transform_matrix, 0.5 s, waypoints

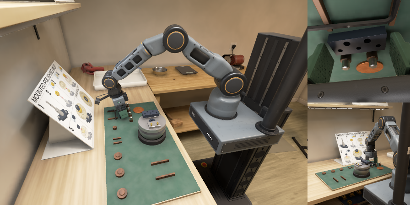R 546 -145 36, -21 -2 -98, 14 -99 -1, 84. Base. Camera 552 580 526, -20 -83 -52, -97 22 2
matrix: 0.968 0.138 -0.212 0.546 0.136 -0.990 -0.023 -0.145 -0.213 -0.007 -0.977 0.036; gripper: 0.084
base: 0.000 0.000 0.000

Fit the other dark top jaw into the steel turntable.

matrix: 0.968 0.137 -0.210 0.546 0.136 -0.991 -0.023 -0.145 -0.211 -0.006 -0.977 0.030; gripper: 0.062
